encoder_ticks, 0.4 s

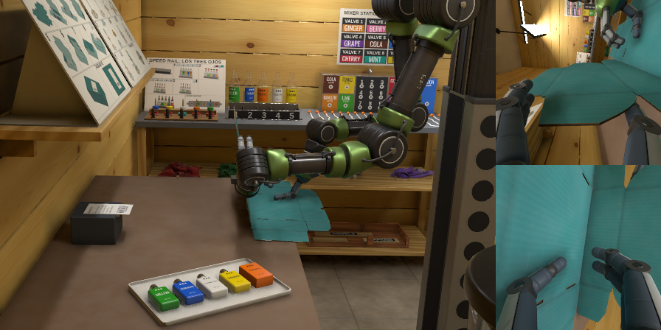R joints -25 -20 111 0 -71 -1, 451 -50 838, 78 37 -50, 45 22 86, 37, tips 0 -26 145, 12 28 147, -12 28 147. L joints 16 16 74 52 -101 -98, 555 129 963, 4 -100 4, 1 -4 -100, 126, tips 0 75 145, 12 -74 147, -12 -74 147. Torso joints 665. Base. Camera 629 1788 1422, -5 -96 -27, -100 4 3
1769,1823,3310,2048,1236,2039,37,0,-26,145,12,28,147,-12,28,147,2229,2235,2891,2635,901,931,126,0,75,145,12,-74,147,-12,-74,147,665,0,0,2048

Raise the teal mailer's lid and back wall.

1769,1823,3284,2049,1262,2040,73,0,-62,145,12,28,147,-12,28,147,2188,2172,2997,2534,868,931,126,0,72,147,12,-74,147,-12,-74,147,664,0,0,2048
